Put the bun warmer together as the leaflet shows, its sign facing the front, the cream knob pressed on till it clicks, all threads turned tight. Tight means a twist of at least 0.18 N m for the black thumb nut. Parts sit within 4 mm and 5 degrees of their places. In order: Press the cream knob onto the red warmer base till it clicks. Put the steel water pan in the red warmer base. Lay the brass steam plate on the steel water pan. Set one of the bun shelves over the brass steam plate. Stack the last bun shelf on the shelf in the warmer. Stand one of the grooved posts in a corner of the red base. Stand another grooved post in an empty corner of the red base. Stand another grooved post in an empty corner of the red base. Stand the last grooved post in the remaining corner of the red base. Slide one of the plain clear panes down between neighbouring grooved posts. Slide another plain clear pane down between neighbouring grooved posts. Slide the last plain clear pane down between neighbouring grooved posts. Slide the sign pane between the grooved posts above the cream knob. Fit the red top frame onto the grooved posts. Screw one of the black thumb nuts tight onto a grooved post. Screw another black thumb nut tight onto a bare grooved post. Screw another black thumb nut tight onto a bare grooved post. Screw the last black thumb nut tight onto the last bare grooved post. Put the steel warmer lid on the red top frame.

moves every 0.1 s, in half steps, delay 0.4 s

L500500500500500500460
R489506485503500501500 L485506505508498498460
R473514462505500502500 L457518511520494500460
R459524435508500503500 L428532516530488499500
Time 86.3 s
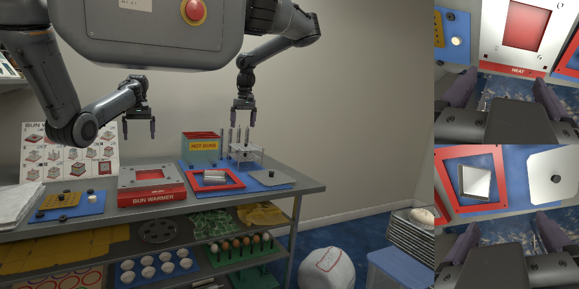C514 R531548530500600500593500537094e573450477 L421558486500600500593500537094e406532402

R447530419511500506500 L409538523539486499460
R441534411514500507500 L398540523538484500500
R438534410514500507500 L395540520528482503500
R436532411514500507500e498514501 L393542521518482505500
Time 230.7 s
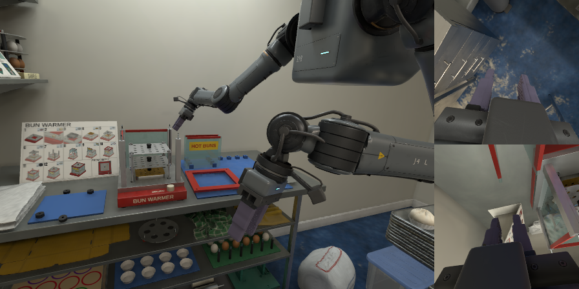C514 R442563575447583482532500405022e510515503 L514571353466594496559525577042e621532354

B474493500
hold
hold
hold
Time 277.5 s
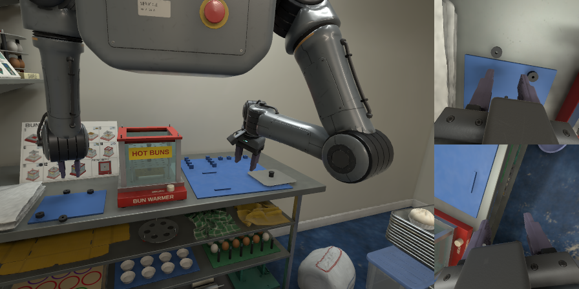C514 R527571458496594534577524441056e566530359 L349601479494599510593502536042e404539396

hold
hold
L502532499
L501560497
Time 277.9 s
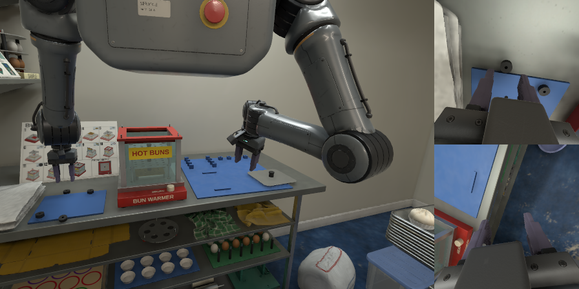C514 R527571458496594534577524441056e566530359 L343607482500600500594500535042e392533409

L500562496
L500548500501500502460
L500530500500500500460
L500510500502500499460
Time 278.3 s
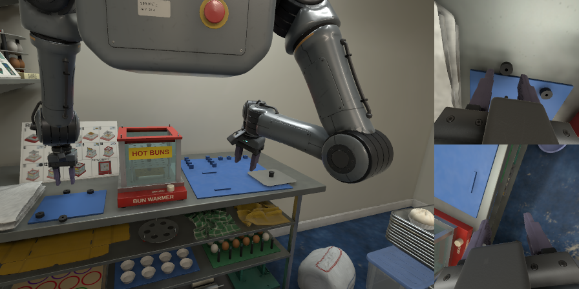C514 R527571458496594534577524441056e566530359 L343612481500600499593500535042e391533409

L498500501
L502502499500500500470
L502502499
hold
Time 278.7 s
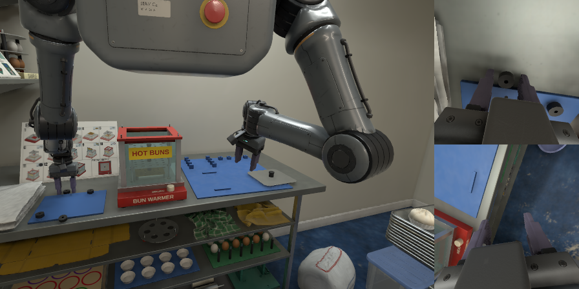C514 R527571458496594534577524441056e566530359 L343620481500600499593500536038e388530412

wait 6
L502482499
L502464499
L498460501
L498466501
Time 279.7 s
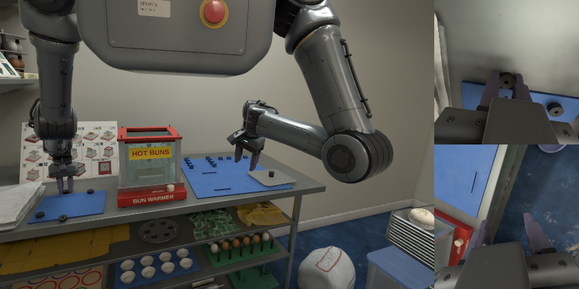C514 R527571458496594534577524441056e566530359 L343620481500600500593500536024e388531412

L500480500
hold
hold
hold
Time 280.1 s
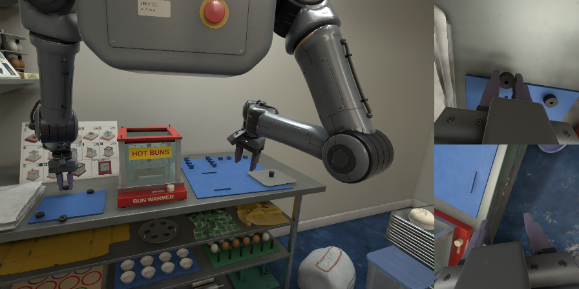C514 R527571458496594534577524441056e566530359 L343614481500600500593500536024e390532409

hold
hold
R500496500 L500496500
R500486500e500486500 L500486500e497484499
R500472500e496470497 L500472500e496468500
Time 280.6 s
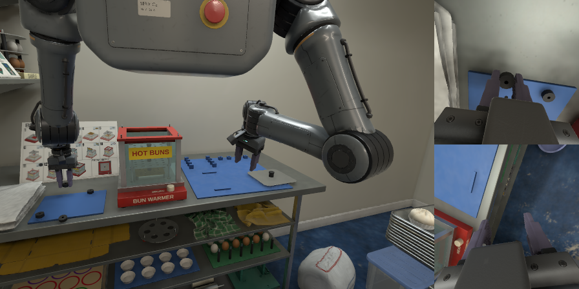C514 R527571458496594534577524441056e566530359 L343612481500600500593500536024e391533409

R498458501e501460502 L498458501e500460500
R500450500e512458507 L500448500e504460498
R500450500e510458507 L503450501e502460499
R500458500e501460502 L500460500e500460500
R500464500e497460499 L499464498e500460500
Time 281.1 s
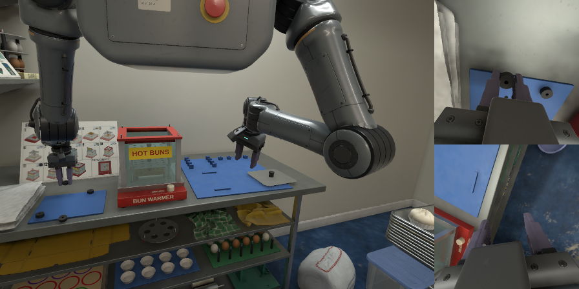C514 R527568458496594534577524441056e567526359 L343608481500600500593500536024e390529409

R500462500e497460499 L500460500e500458500
R500458500e502458499 L500458500e500458500
R500458500e500458500 L500460500e500458500
R500462500e496458497 L500462500e500458500
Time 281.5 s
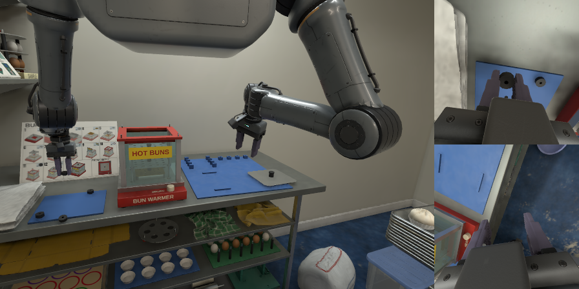C514 R527557458496594534577524441056e568517361 L343598481500600500593500536024e391520409

R499470498e488460493 L500468500e496458502
R500482500e487472491 L500482500e496468502
Re494490496
hold
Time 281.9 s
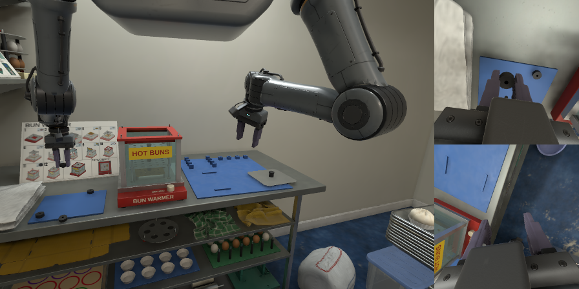C514 R527548458496594534577524441056e568508361 L343589481500600500593500536024e391511409

hold
hold
hold
R500500500 L529478506500476500500
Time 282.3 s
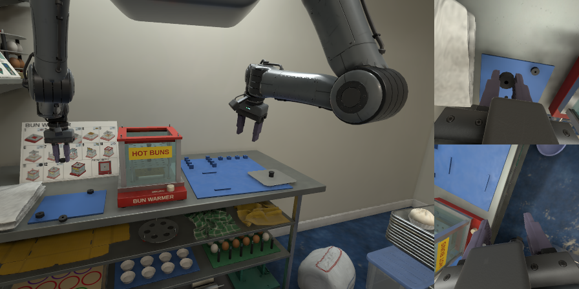C514 R527544458496594533577524441056e566502359 L343585481500600500593500536024e390505409

L559458512500452500500
L578450521500438500500
L579444527500428500500
L572444535500424500500
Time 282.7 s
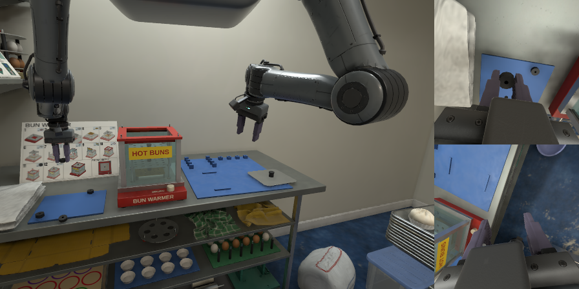C514 R527544458496594534577524441056e566502359 L343584481500600500592500538024e390505409

L562448542500424500500
L555448552500424500500
L552448560500424500500
L548446566500424500500
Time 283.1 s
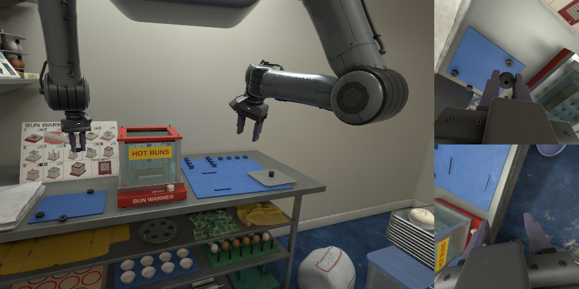C514 R527544458496594534577524441056e566502359 L360572486499600500563500578024e402509407

L547444568500424500500
L546444569500424500500
L542448566502426499500
L542454562502426499500
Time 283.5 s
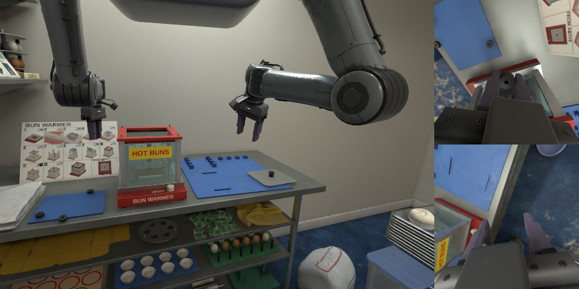C514 R527544458496594534577524441056e566502359 L372561498499600500509500600024e404507413

L544464557500430500500
L536484545500444500500
L525502530500460500500
L513506514500480500500
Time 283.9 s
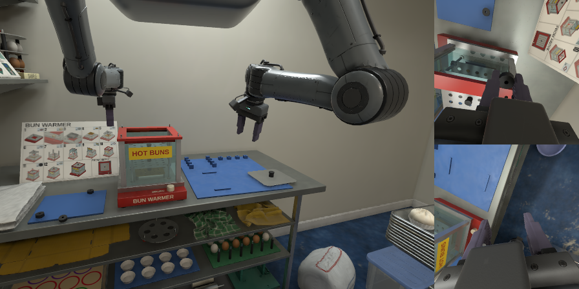C514 R527544458496594534577524441056e566502359 L382549513499600500453500588024e404500426

hold
hold
L499502498500500500500
hold
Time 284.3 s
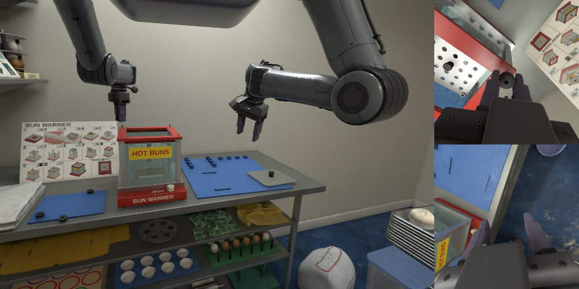C514 R527544458496594534577524441056e566502359 L389546522500600499423500564024e407492437

L501504502
L501508502
L501510502
L503512501
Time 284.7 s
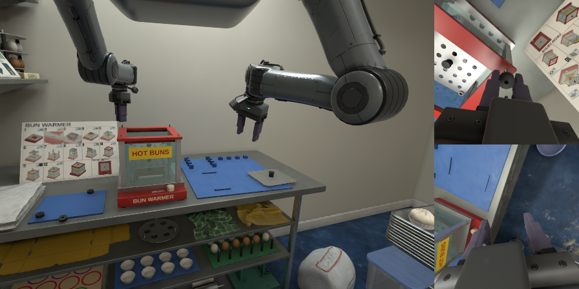C514 R527544458496594534577524441056e566502359 L389546522499600500423500563024e408492438

L504512503
L501512502
L498510501
L500510500
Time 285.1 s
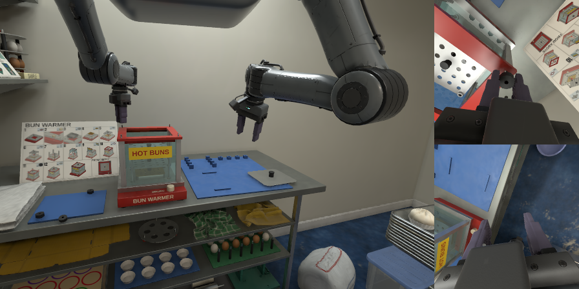C514 R527544458496594534577524441056e566502359 L389548522500600500423500563024e409491438

L502512499
L499512498
L500510500
L500508500
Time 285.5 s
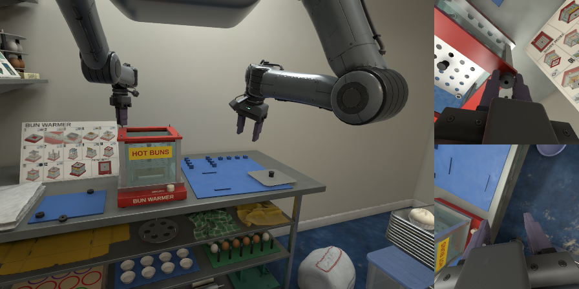C514 R527544458496594534577524441056e566502359 L389551522500600500423500563024e410491439

L499500498
hold
hold
hold
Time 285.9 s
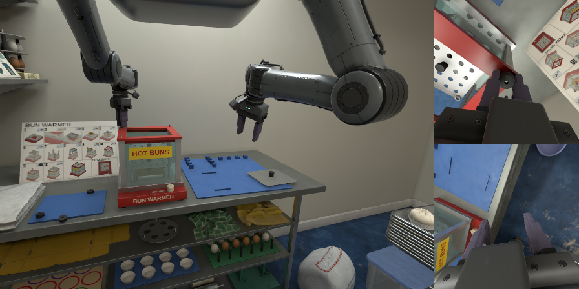C514 R527544458496594534577524441056e566502359 L389553523500600499423500563024e411491439

hold
hold
L500500500500548500504
L500500500500598500500
L498500501500614500500
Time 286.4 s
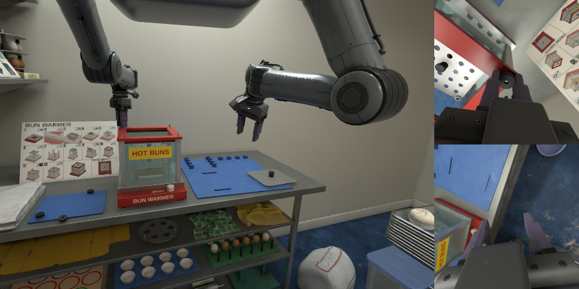C514 R527544458496594534577524441056e566502359 L389553522500600500423500563024e411491439

L498500501500614500500
L500500500500614500500
L500500500500614500500
L498500501500614500500
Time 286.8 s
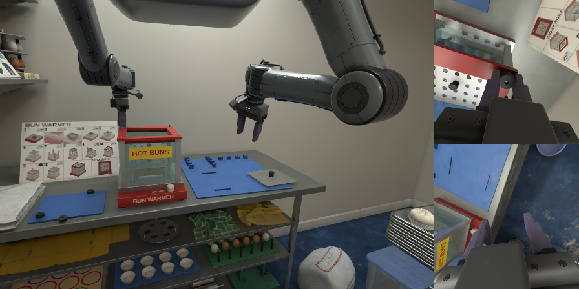C514 R527544458496594533577524441056e566502359 L389553522500600500461500592024e409493437

L498500501500614500500
L500500500500614500500
L500500500500614500500
L500500500498614501500
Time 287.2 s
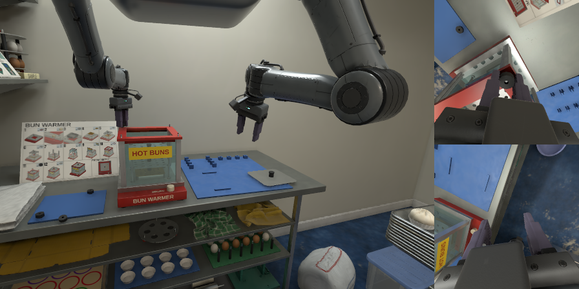C514 R527544458496594534577524441056e566502359 L389553522499600500546500589025e407495434

L500500500498614501500
L500500500498614501500
L500500500498614501500
L498500501500614500500
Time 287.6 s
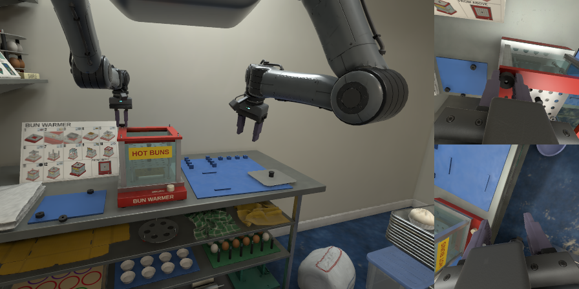C514 R527544458496594534577524441056e566502359 L389553522500600500598500522025e405495433

L498500501500614500500e471470522
L500500500500614500500
L500500500500614500500
L500500500500614500500
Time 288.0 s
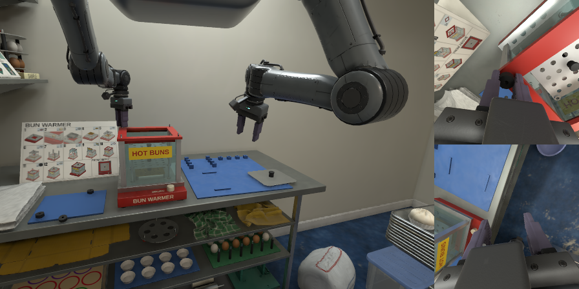C514 R527544458496594534577524441056e566502359 L389553522499600500579500439025e402492436

L500500500498614501500
L500500500498614501500
L500500500500614500500
L500500500499614498500e486478513
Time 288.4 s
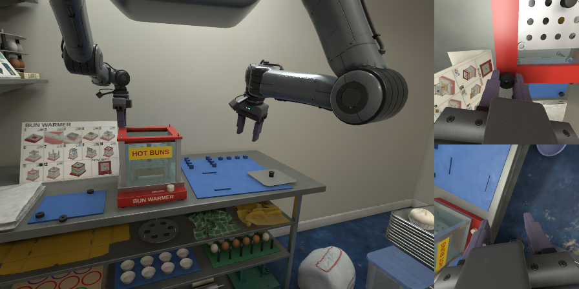C514 R527544458496594534577524441056e566502359 L389553522500600500503500400025e396485441

L500500500499616498500
L502500499500614500500
L500500500500614500500
L500500500500614500500
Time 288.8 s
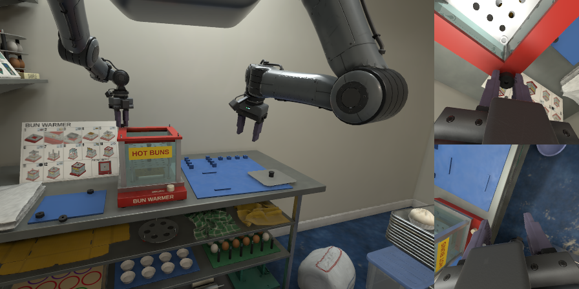C514 R527544458496594534577524441056e566502359 L389553522499600500425500434024e390478445

L500500500500614500500
L500500500500614500500
L500500500500608500510
L500500500500568500500
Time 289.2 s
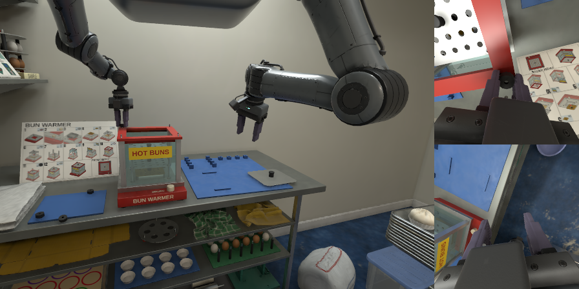C514 R527544458496594534577524441056e567502360 L389553522500600500401500516024e388473448

hold
hold
hold
hold
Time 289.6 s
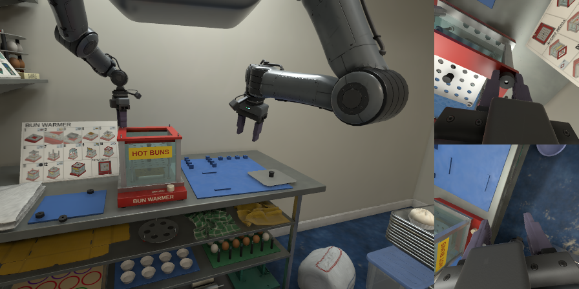C514 R527544458496594534577524441056e567502360 L389553522500600500443500582024e387469450

L500500500500492500500
L500500500500452500500e504512494
L500500500500408500500
L502502499500388500500
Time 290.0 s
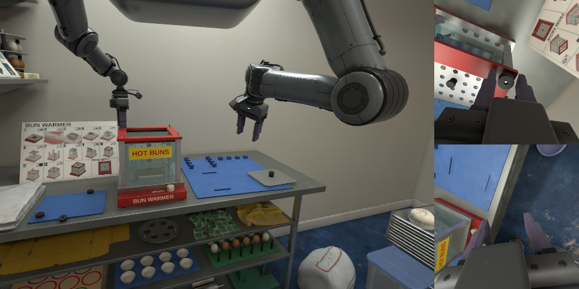C514 R527544458496594534577524441056e567502360 L389553522500600500446500584034e387469450

L501500502501384502500
L500500500500384500500
L499500498500384500500e508522489
L500500500500386500500
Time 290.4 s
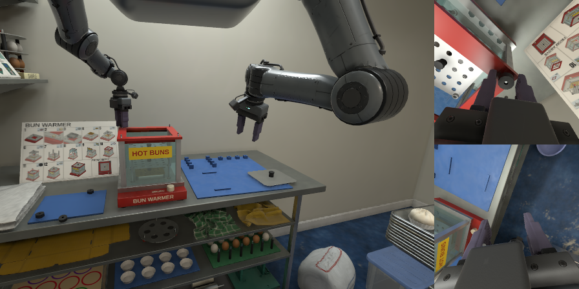C514 R527544458496594534577524441056e566502359 L389553522500600500413500550034e387471449

L502502499500384500500
L498500501500384500500e516528486
L500500500501386502500
L502502499500386500500
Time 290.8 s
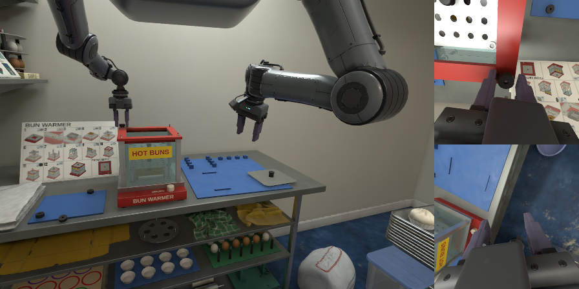C514 R527544458496594534577524441056e566502359 L389553522500600500406500465034e389474447

L500500500500384500500
L498500501500384500500
L500502500500386500500
L500502500501386502500
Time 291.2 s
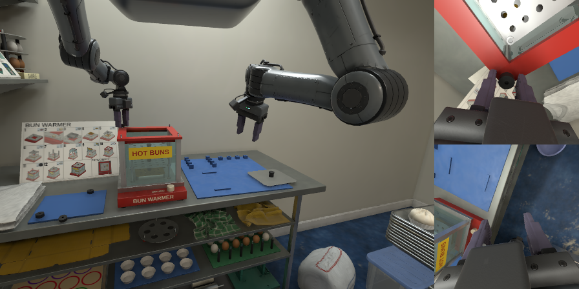C514 R527544458496594534577524441056e566502359 L389553522500600500468500405034e392481444

L500500500501384502500
L502500499500384500500
L501500502500386500500
L501500502501386502500
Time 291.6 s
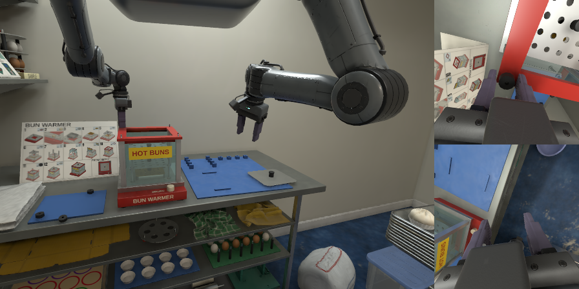C514 R527544458496594534577524441056e566502359 L389553522500600500553500415034e397487440

L500500500501386502500
L499500498500386500500
L500500500500386500500
L501500502501386502500
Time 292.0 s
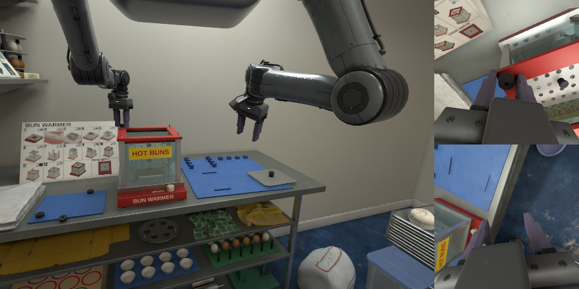C514 R527544458496594534577524441056e566502359 L389553522500600500599500488034e403493436

L500500500501386502500
L498500501500386500500
L498500501500384500500
L500500500501384502500
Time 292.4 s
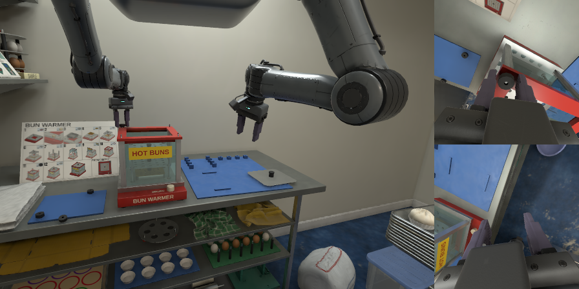C514 R527544458496594534577524441056e566502359 L389553522500600500572500569034e406495434

L502500499501386502500
L500500500500386500500
L499500503500386500500
L498500501500386500500
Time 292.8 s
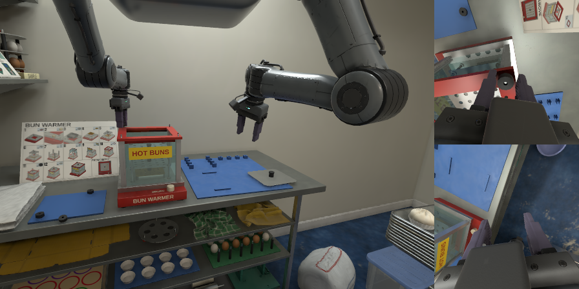C514 R527544458496594534577524441056e566502359 L389553522500600500491500600034e408494435

L502500499500392500484
L500500500499434503500
L500500500499478503500
hold
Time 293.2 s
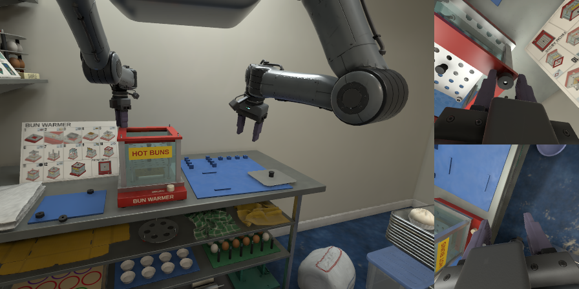C514 R527544458496594534577524441056e566502359 L389553522500600500418500557034e411491439

hold
hold
hold
L500500500499500498493
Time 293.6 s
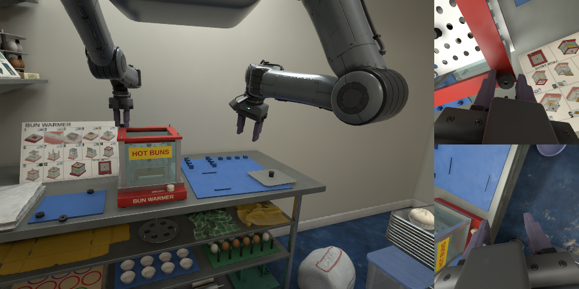C514 R527544458496594534577524441056e566502359 L389553522499600500402499519032e413488443

L500500500499500498504
hold
hold
hold
hold
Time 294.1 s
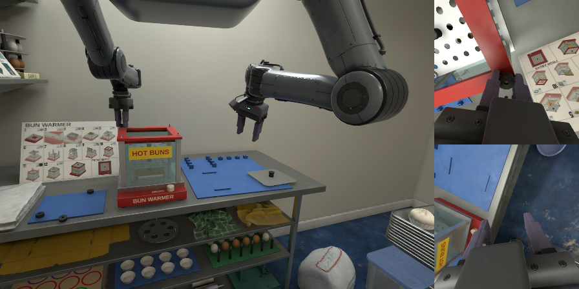C514 R527544458496594534577524441056e566502359 L389553522499600500402500520025e413487443

hold
L499500498500548500500
L501500497500596500500
L499500498500612500500
L500500500499614498500
L500500500499612498500
L500500500500612500500
